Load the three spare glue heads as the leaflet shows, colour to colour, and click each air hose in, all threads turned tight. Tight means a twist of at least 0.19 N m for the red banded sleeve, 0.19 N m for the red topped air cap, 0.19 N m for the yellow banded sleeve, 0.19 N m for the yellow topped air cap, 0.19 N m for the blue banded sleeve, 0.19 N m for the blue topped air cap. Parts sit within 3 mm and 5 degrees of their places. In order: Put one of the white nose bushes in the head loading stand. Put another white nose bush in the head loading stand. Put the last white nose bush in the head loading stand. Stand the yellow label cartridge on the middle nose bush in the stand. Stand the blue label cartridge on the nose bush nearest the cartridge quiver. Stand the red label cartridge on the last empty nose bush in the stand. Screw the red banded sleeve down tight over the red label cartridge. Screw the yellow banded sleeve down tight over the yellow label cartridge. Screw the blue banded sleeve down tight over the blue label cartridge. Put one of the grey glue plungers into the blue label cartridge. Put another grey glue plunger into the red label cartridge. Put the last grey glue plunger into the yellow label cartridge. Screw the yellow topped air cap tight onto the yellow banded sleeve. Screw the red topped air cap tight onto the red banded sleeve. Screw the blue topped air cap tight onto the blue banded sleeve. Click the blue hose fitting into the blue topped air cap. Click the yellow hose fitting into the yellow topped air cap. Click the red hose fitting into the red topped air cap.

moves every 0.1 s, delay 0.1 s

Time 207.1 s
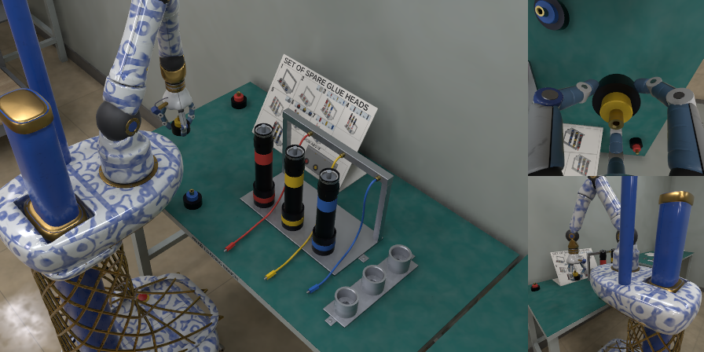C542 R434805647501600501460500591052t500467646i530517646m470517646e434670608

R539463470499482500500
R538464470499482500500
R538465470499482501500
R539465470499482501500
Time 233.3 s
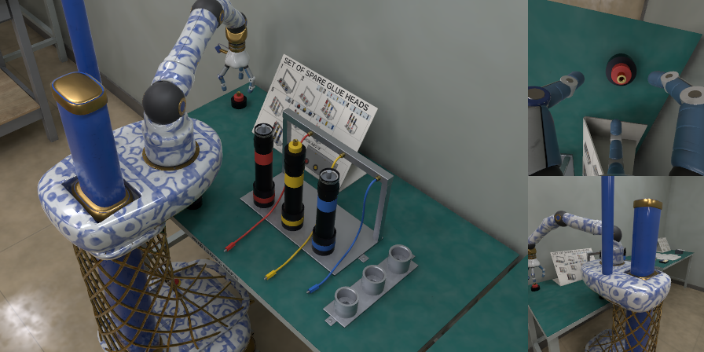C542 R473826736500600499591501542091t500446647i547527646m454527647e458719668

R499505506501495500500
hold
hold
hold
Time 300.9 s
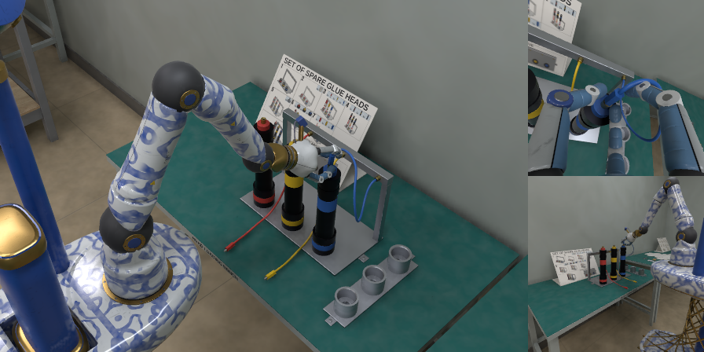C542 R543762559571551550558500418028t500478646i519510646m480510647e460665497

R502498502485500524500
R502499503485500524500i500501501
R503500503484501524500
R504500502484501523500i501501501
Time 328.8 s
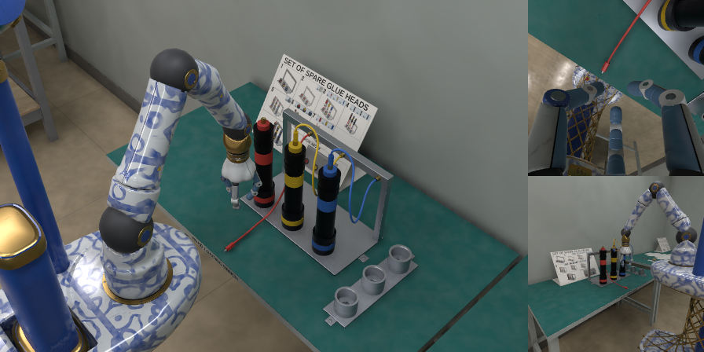C542 R482805563500600500576500436036t500474647i523513647m477513647e457675524

R485557494
R489552496
R493544498
R496532499
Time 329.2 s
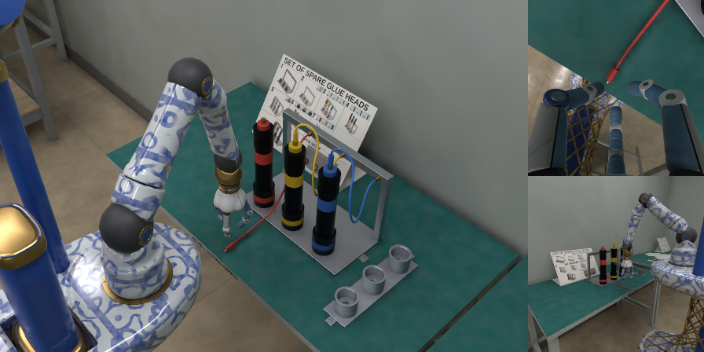C542 R476829560500600500577500436036t500474647i523513647m477513647e462689537

R497520499
R499509499
hold
hold
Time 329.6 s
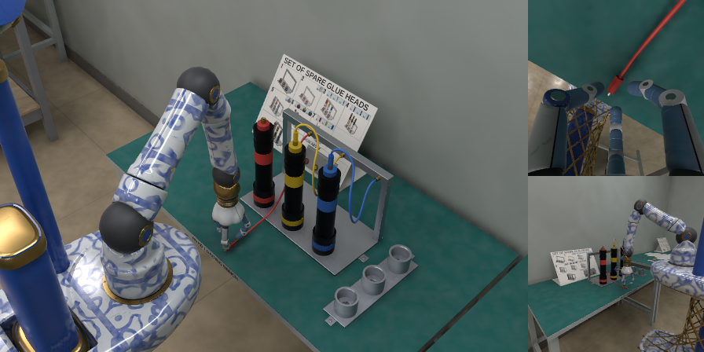C542 R475839560500600500577500436036t500474647i523513647m477513647e465697542

hold
R500501500
R501503500500501500500
R502504500
R502505499500501500500
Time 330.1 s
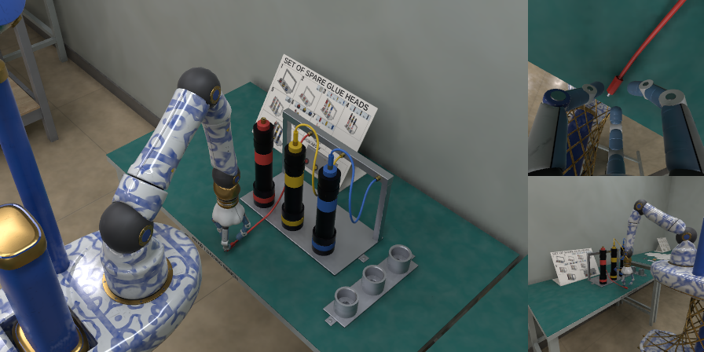C542 R475840560500600500576500435036t500474647i523513647m477513647e465698542

R501505499500501500500
R501505499
R500505499
R500506499
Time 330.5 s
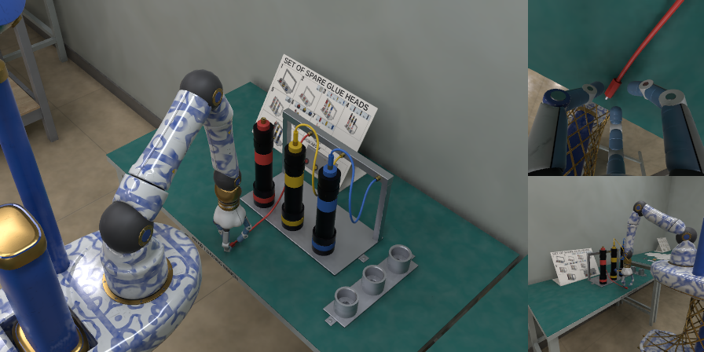C542 R476842560500600500575500434036t500474647i523513647m477513647e466700543

R500506500
R500505500
R500505500
R500505500
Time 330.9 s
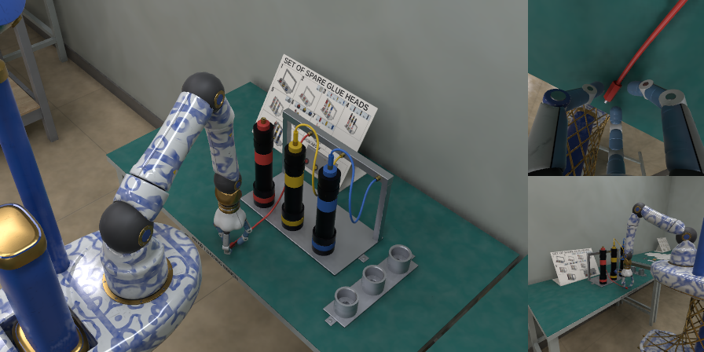C542 R475844560500600500575500434036t500474647i523513647m477513647e467702544

R500506500
R500506500
R500505500
R500500500
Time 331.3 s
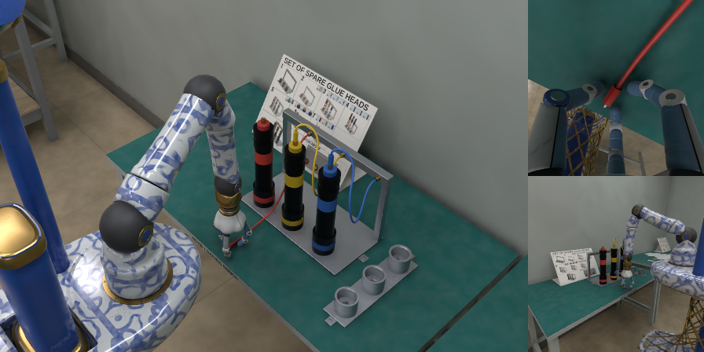C542 R476847560500600500575500434036t500474647i522513647m477513647e467704545

R500498500m501500500
hold
hold
R500500500
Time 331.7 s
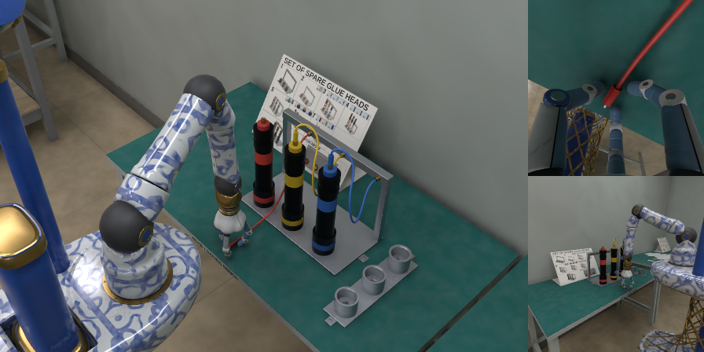C542 R476847560500600500575500434036t500474647i523513647m477513647e467704545

hold
Rt500501500i499500500m501499500
R500499500t500505500i495497500m505497500
Rt500505500
Rt500505500i495497500m505497500
Rt500505500i495497500m505497500
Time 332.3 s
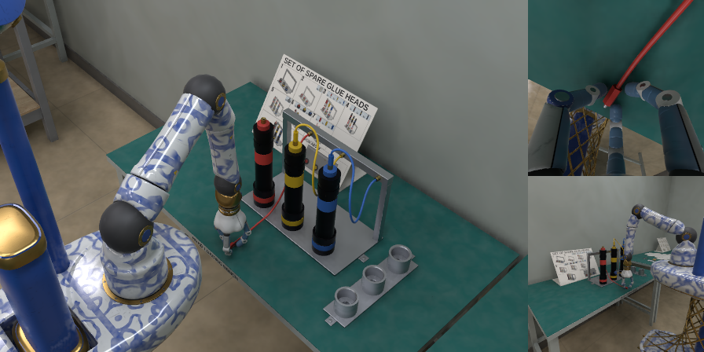C542 R476847560500600500575500434027t500478647i519510647m482511647e467704545

Rt500505500i495497500m505497500
Rt500505500i495497500m505497500
Rt500501500i494497500m505497500
Ri499500499m506496499
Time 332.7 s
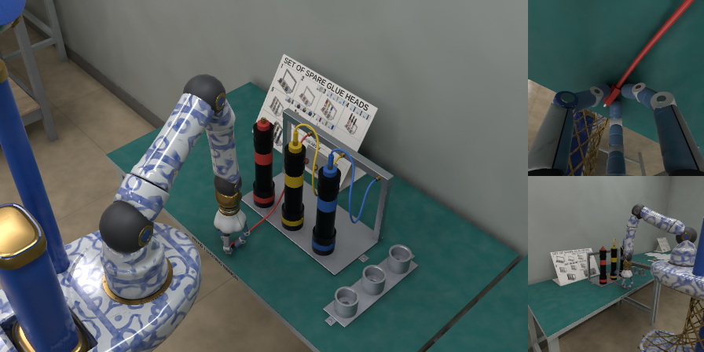C542 R476846560500600500575500434018t500483647i515508648m486508648e467704545

R500500499m506496499
Rm507496499
Rm506496499
Rm507495498
Rt500505498i496497498m505496496
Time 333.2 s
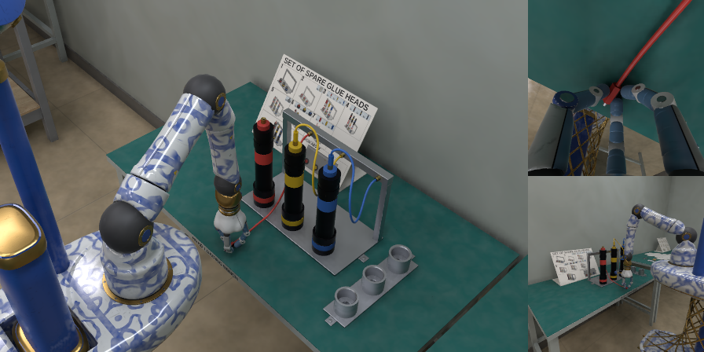C542 R476846559500600500575500434015t500482647i514508647m491507648e467704545

Rt500508497i493495497m508494494
Ri493496497
hold
R500500500
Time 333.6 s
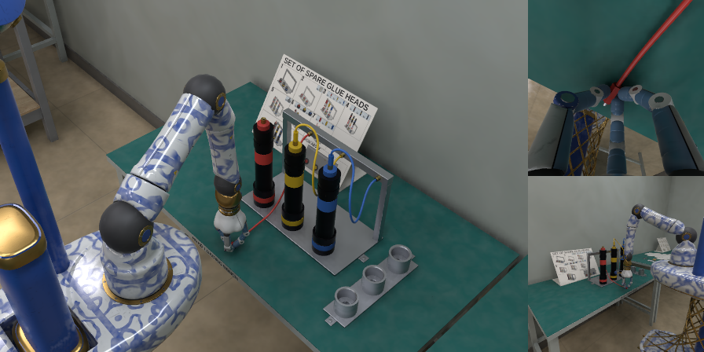C542 R475846560500600500575500434008t500483647i509506645m495505646e467704545

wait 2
R500497500
R500493500
R501484503502500498500
R503473506505499497500
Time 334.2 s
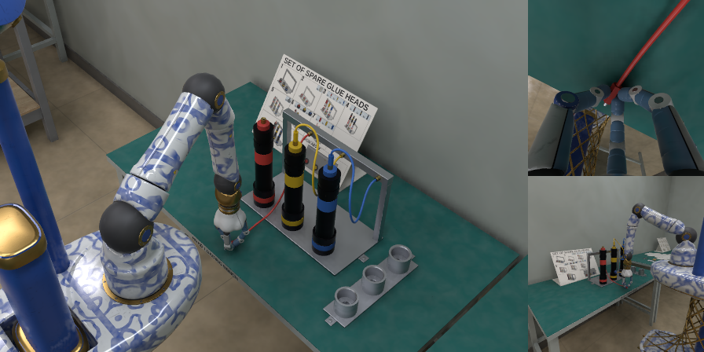C542 R476844560500600500575500434008t500483647i509506645m495506646e467702544

R505462510509498495500
R507455515513498492500
R508451519516498490500
R509450521518497489500
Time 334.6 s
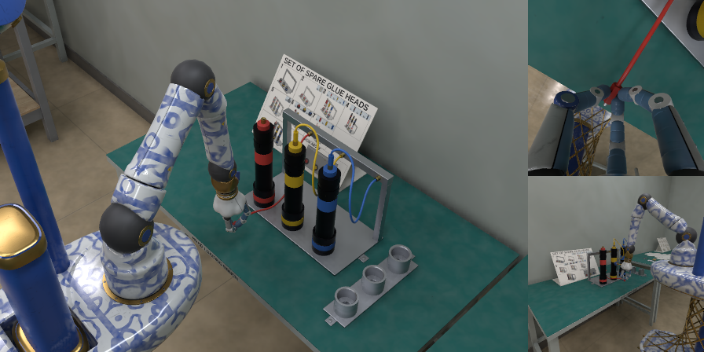C542 R478827566509598517577503437008t500483647i509506645m495506646e463689537

R511450522519497488500
R511449522519497487500
R511449523520497487500
R511449523520497487500e485481477
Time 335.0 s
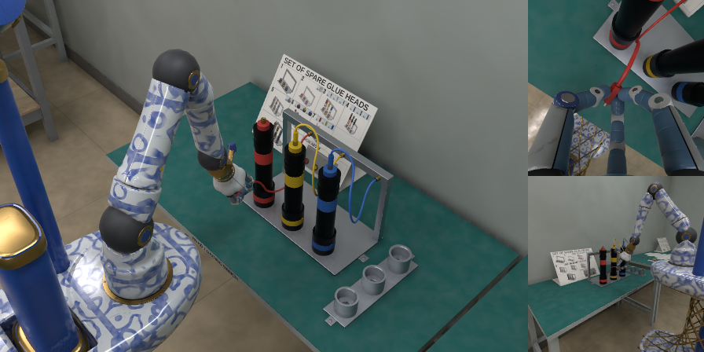C542 R483805576524587543581507441008t500483647i509506645m495506646e457675524

R511449523520497486500
R510449523520497486500
R511451522521498485500
R512452523522498484500
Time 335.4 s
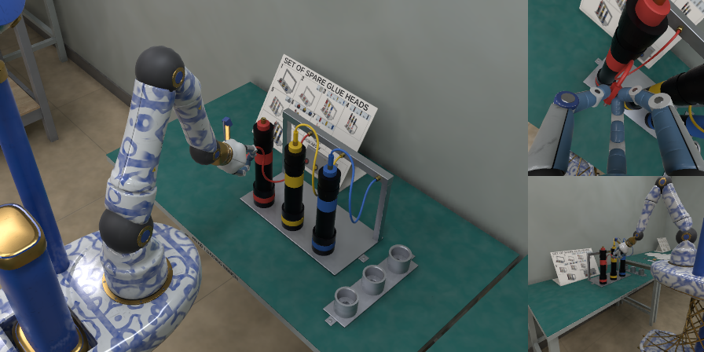C542 R487782586537565567584507447007t500483647i509506645m495506645e451668515

R513456525522498483500
R516460528524498482500
R516470528524498482500
R516479526522499483500
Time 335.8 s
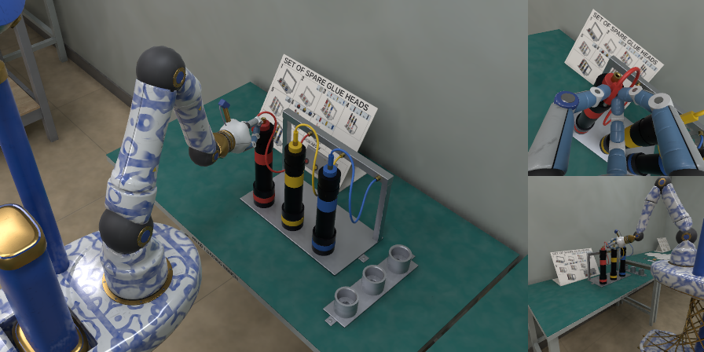C542 R493763597546529584587504451007t500483647i509506645m495506645e451668516

R513486520518500486500
R509493514513500490500
R505498508508500494500
hold
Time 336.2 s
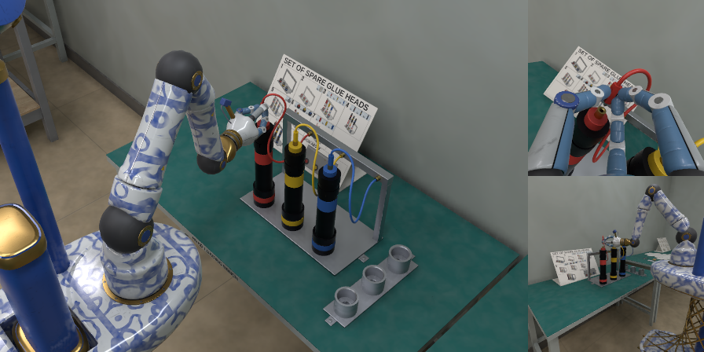C542 R498757605548502588588500452007t500483647i509506645m495506645e458677527

hold
hold
R500500500
hold
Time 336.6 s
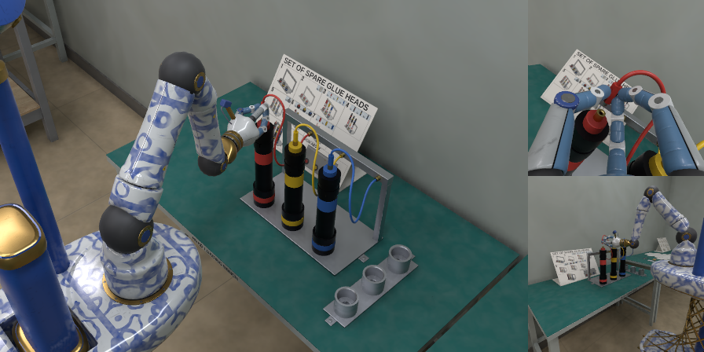C542 R498757605548500588588500452007t500483647i509507645m495506645e459679529

hold
hold
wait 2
R500501499e497500502
R501502498
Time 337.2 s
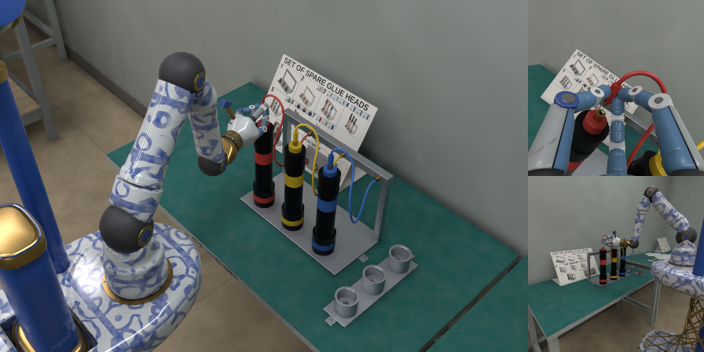C542 R498757605548500588588500452007t500483647i509507645m495506645e459679529

R501503498
R501504499
R500505499
R500506500
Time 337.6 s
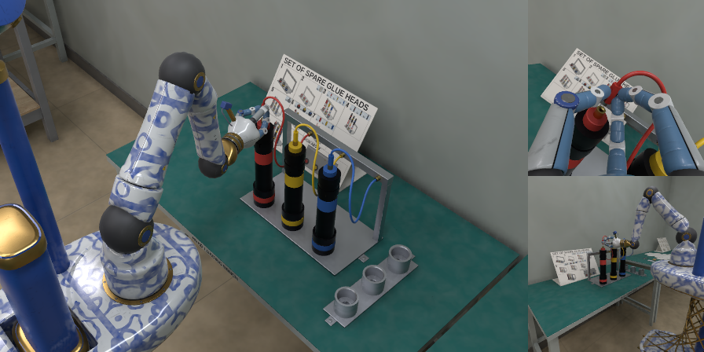C542 R498759605548500588588500452007t500483647i509507645m495506645e459680530

R500506500
R500506500
R500505500
R500505500
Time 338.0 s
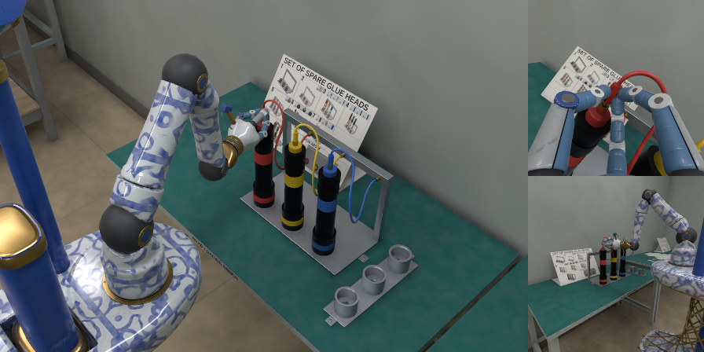C542 R498761605548500588588500452007t500483647i509507645m495506645e460682532

R500505500
hold
hold
hold
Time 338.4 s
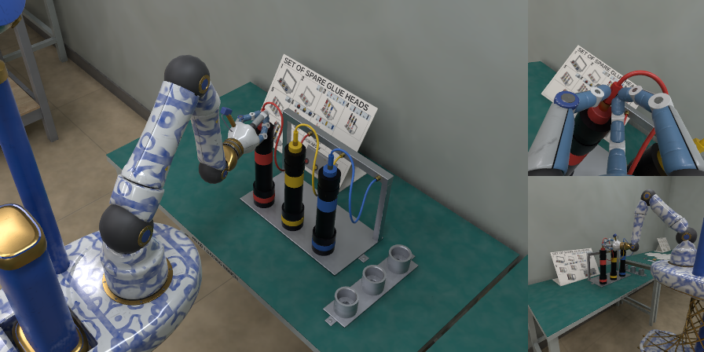C542 R498763605548500588588500452007t500483647i509506645m496506645e461684533

hold
Rt500504498i499499499m501496498
R501501500t500500499i504501500m493501500
Rt500496499i509504501m487504501
Rt500495500i509504502m486505502
R500500500m488505502
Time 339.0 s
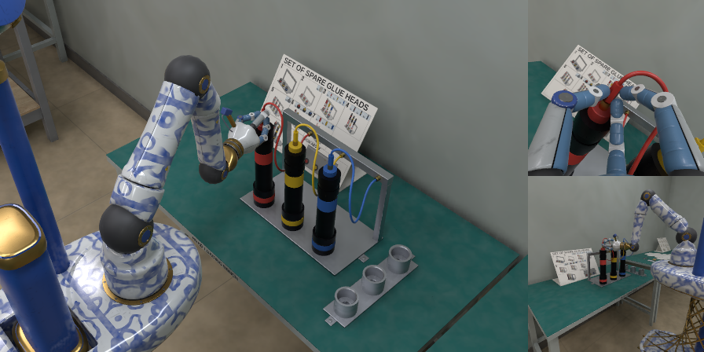C542 R498763605548500588588500452016t500481646i514508645m488507645e461684533

Rm495503501
Rm498501500
hold
R500500500498500501500
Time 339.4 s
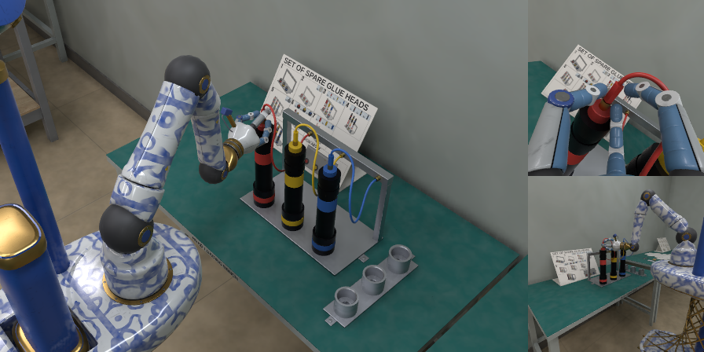C542 R498763605548500588588500452027t500478647i518511647m482511647e461684533

R500499501495500503500
R500498501491500506500
R500497501486500508500
R500496501481500510500m499499500
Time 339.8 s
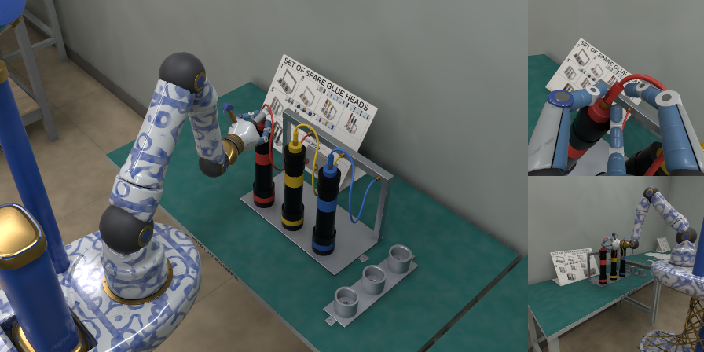C542 R498763605548511587588500452027t500478647i518511647m482511646e459680529

R500495502478500513500
R501495502477500514500
R501496502476500514500m501500500
R501496503476500514500
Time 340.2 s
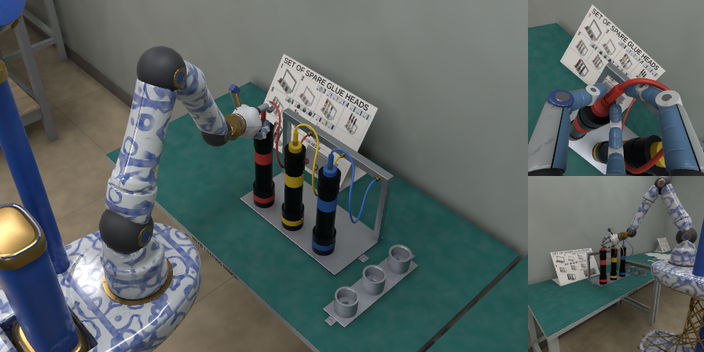C542 R499763606543545578588500452027t500478647i518511647m481510646e451669516

R501497503476500514500
R501498503475500515500
R501498503475500515500
R502498503476500514500e509510518
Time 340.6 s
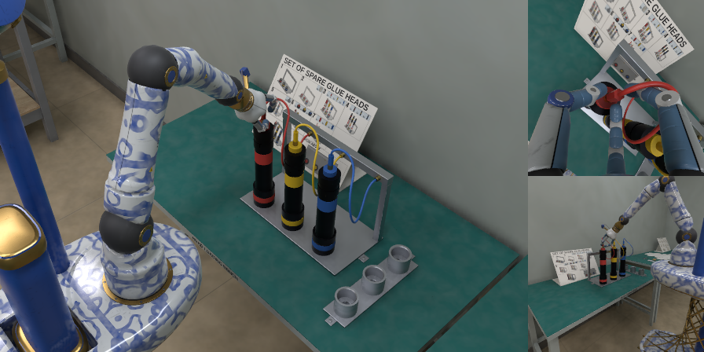C542 R499762607531576557588500452027t500478647i518510647m482511646e447666513

R502499504476500514500
R503501504476501514500
R501501504476500514500
R501502503478500512500i501501500
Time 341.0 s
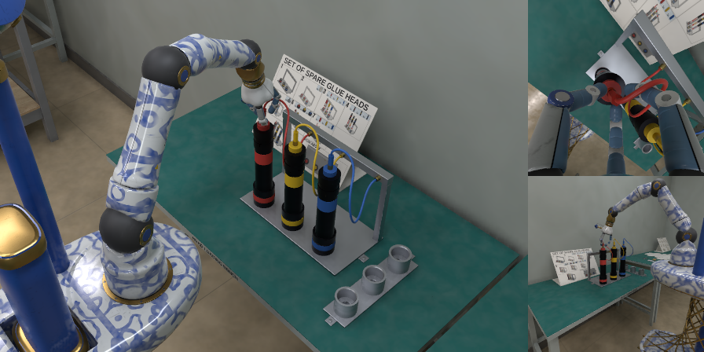C542 R499762608514595526588500452026t500478647i518510646m482511646e452672522

R502502503482500510500i502501500
R501502502486500508500
R501503501491500505500
R500503500495500503500
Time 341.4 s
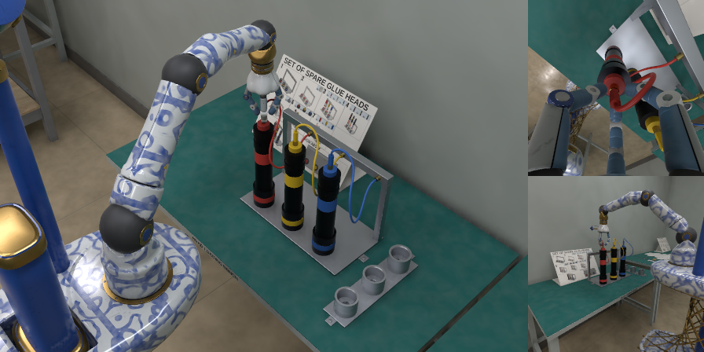C542 R499762608501600502588500452027t500478647i519511646m482511646e459684535

Ri500499500
R500501500
Ri499499500
hold
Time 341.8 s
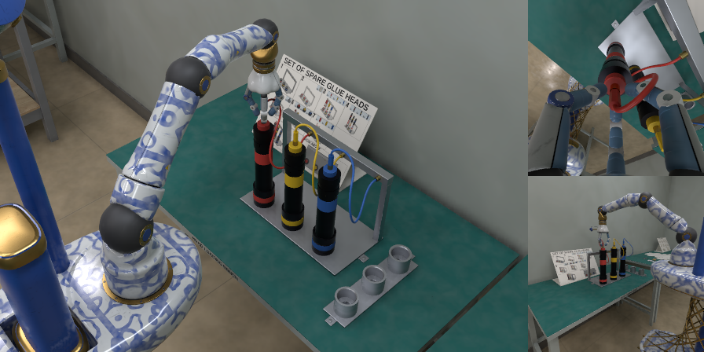C542 R499763608500600499588500452027t500478647i519511646m482511646e460688537

hold
hold
hold
hold
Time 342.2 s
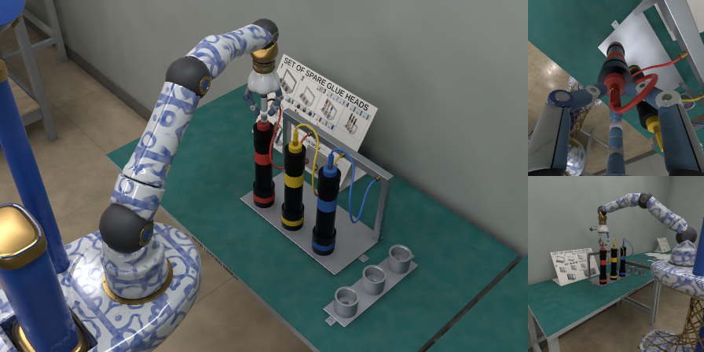C542 R499763608500600499588500452027t500478647i519511646m482511646e460688537

Rt500501500i499500500
R500498500t500505500i496498500m504498500
R499496500
R499494500t500505500i496498500m504498500
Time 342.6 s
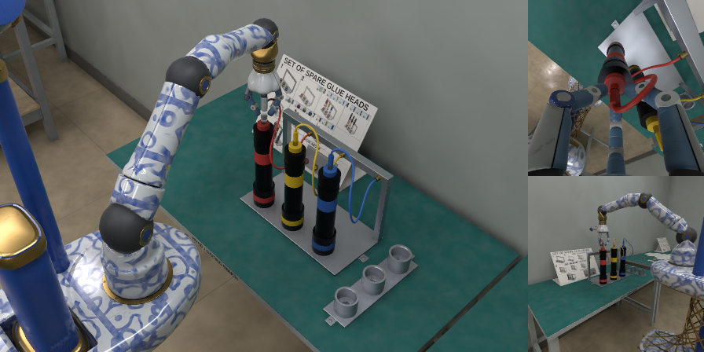C542 R499762608500600499588500452023t500481647i517510647m483510647e460688537

R499494500t500505500i496497500m504497500
Rt500505500i496497500m504497500
Rt500505500i496497500m504497500
Rt500501500i499500500m505498500
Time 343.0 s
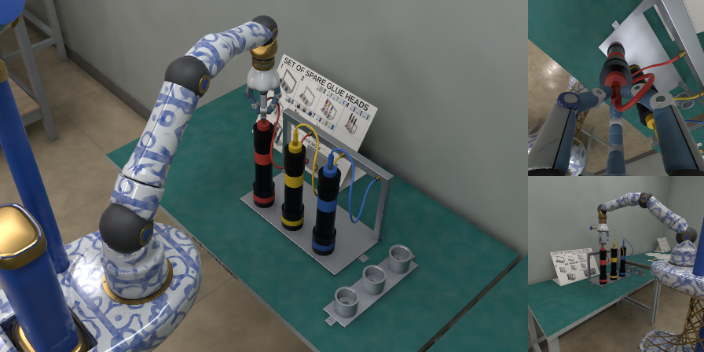C542 R498760608500600500588500452013t500486647i513507647m488507647e460687537

Rt500505498i495497498m505497498
Rt500510495i488493493m511494493
R500501500t500514493i483490490m515491490
R500503500t500511495i486492493m512493493
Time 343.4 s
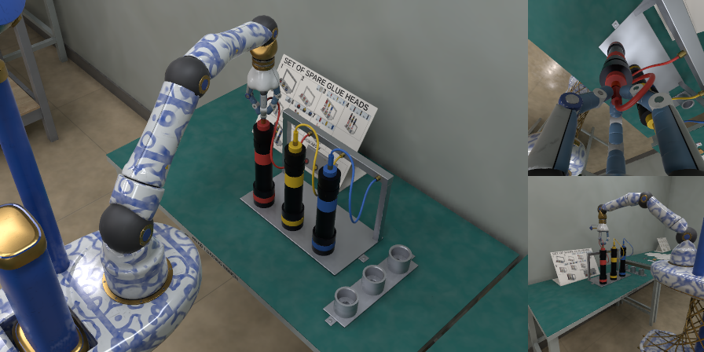C542 R498761608500600499588500452010t500487647i512507647m489506647e460687537

R500504500
R500506500t500511495i486492493m513493493
R500509500t500512494i485491491m514492492
R500510500500500500500t500514493i483490490m516491490
